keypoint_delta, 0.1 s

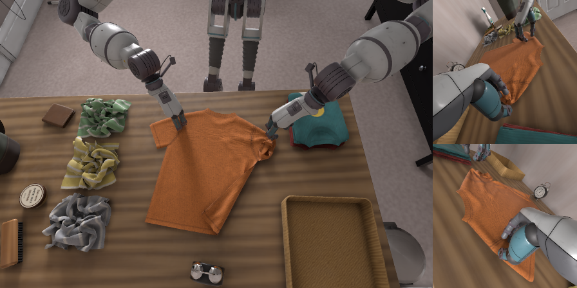R -206 839 493, 0 100 0, 50 0 -87, 26, tips 22 35 153, 30 83 154, 6 81 154. L 187 782 405, 1 100 1, 91 -1 42, 30, tips 21 -33 153, 30 -83 154, 6 -84 155. Base. Camera 1641, -5 91 41, 100 6 0

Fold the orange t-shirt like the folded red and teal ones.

R500501500498499504502499496t500501500i500500500m500501500 L513485497505500503497500499t500500500i500500500m500500500 B500500500
